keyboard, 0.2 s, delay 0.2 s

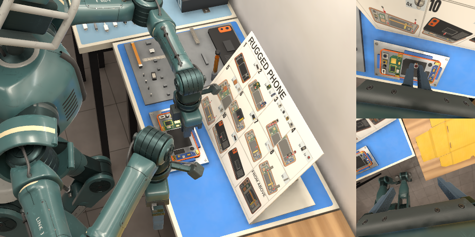R -23 1106 624, 0 100 0, 14 0 -99, 110. L 54 1308 961, 0 100 0, 30 0 -95, 11. Base. Camera 1360, 2 79 61, 100 -2 0

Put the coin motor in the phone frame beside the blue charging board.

L> d2 f4 s8 x3
